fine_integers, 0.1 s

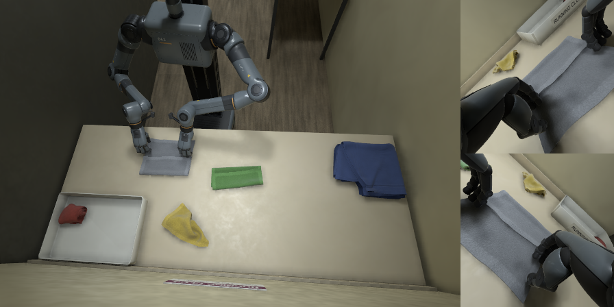R 517 -144 35, -7 -1 -100, 98 20 -7, 31, tips 16 23 124, 26 71 125, 6 70 124, -15 71 121. L 499 62 32, -8 0 -100, -100 4 8, 32, tips 17 -23 123, 26 -71 125, 6 -71 125, -15 -71 121. Base. Camera 970 420 1196, -37 -10 -92, -16 99 -4
51658,-14401,3495,-19550,-23897,782,3090,1640,2308,12352,2567,7063,12483,560,7031,12446,-1473,7089,12084,49950,6244,3182,21399,-22204,-874,3169,1669,-2280,12338,2571,-7100,12464,560,-7098,12463,-1474,-7108,12116,0,0,0

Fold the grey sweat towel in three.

50346,-14602,3467,-19776,-23964,353,3465,1640,2140,12354,2564,7229,12483,560,7198,12445,-1468,7234,12082,48640,6405,3148,21781,-22300,-528,3570,1672,-2094,12339,2559,-7221,12463,560,-7264,12462,-1458,-7188,12114,-1,0,0
